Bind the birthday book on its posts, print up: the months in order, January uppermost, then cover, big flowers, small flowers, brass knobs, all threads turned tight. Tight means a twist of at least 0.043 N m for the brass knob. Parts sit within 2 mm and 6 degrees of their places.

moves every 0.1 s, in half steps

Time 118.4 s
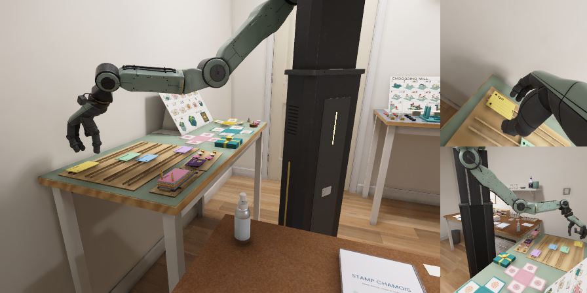C517 R383564458502600500407502537059t519517649i530595650m508595650r487548579e493504482

R455514516
R477512509
hold
hold
hold
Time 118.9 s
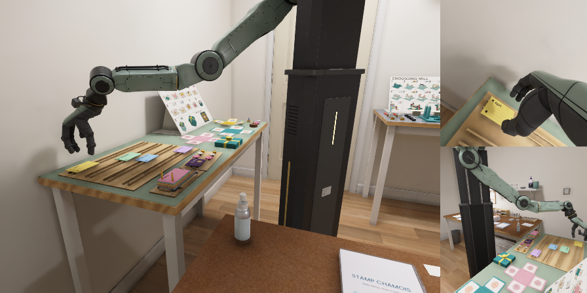C517 R378566459501600500407501537059t519517649i530595650m508595650r487548579e487498482

hold
R499508498e502508499
R499522498e502522499
R500532500e503534501
R500534500e503536501
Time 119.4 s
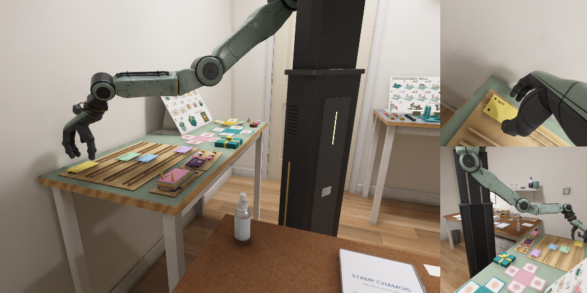C517 R378572459501600500407501537059t519517649i530595650m508595650r487548579e487502482

R500524500e503526501
hold
R500500500
hold
hold
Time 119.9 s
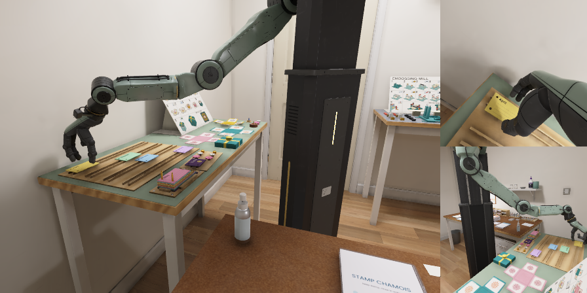C517 R378574459501600500407501537059t519517649i530595650m508595650r487548579e487505482

R499514503501500502500
R501528504
R501530502
R500524500498500501500
R500514500
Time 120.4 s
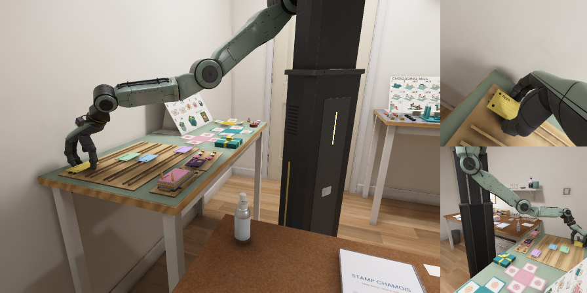C517 R378580459500600500407501537059t519517649i530595650m508595650r487548579e486505482

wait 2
Rt500502500i500499500m500499500
Rt500505500i500495500m500495500
hold
Rt500505500i500495500
Rt500500499i500495500m501500500
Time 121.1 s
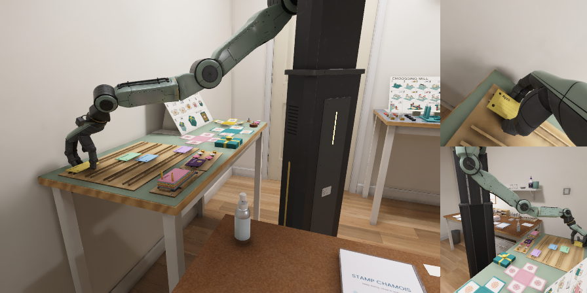C517 R378580459500600499407500537054t519518649i530591650m508591650r487548579e486504482

Rt500502500i501500500m500499500
Rt500506500i500499500m500498500r500500499
Rt501511499i500498499m500496499r500500496
R503502501t501512499i499496500
R503484501t501512499i499495500m500494499r500500496
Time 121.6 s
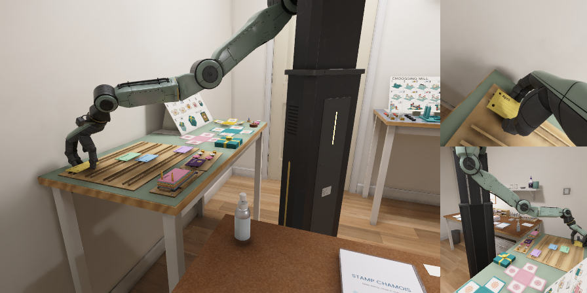C517 R378579460501600499407501537052t519520649i531591650m508591650r487548576e487505482

R504462499r500500497
R515446494i500494499r500500497
R534442489r500501497
R556456479
R577478471t501511498r500501497
